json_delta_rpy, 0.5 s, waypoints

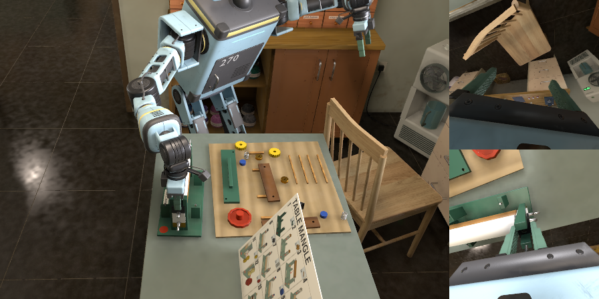R 540 -613 138, 0 0 -100, 76 -64 0, 27. L 443 385 311, 31 15 -94, -42 91 1, 110. Base. Camera 1301 -1105 1128, -57 50 -65, 64 77 4

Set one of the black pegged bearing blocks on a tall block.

{"right": {"position": {"x": 0.0, "y": 0.0, "z": -2.0}, "rotation": {"roll": 0.0, "pitch": 0.0, "yaw": 0.5}, "grip": 0.38}, "left": {"position": {"x": 0.0, "y": 0.0, "z": -0.1}}}
